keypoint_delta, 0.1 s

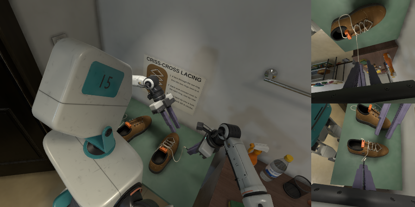R 235 702 427, -28 93 24, 57 -5 82, 4. L 162 660 530, 53 68 -50, 68 0 73, 26. Base. Camera 924, 6 68 73, 100 -9 0

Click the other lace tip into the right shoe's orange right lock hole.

R491486534489492519488494509 L515509486501500500501500500 B500500500
